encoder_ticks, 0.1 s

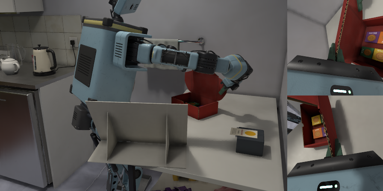R joints 96 54 -94 64 130 -75 -93, 538 -350 141, -5 62 -78, 100 5 -2, 2. L joints 83 -3 -78 95 16 -79 -8, 511 -171 245, 75 -37 -54, -59 -3 -80, 2. Torso joints 479. Base. Camera -614 -1395 641, 49 81 -32, 85 -52 -3
3141,2664,977,2780,3525,1191,995,2,2996,2019,1158,3133,2227,1151,1954,2,479,0,0,2048

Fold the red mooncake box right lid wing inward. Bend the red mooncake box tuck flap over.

3142,2660,976,2771,3528,1183,998,0,2984,2026,1102,3150,2105,1166,1980,0,478,0,0,2048
